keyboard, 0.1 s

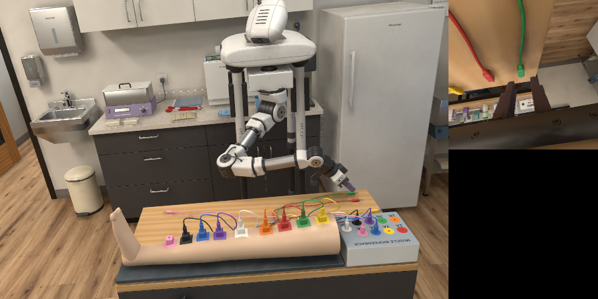R 443 814 1302, 67 73 11, -16 0 99, 25. Base. Camera 1712, -4 42 91, 100 9 0

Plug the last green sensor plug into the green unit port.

> f3 s1
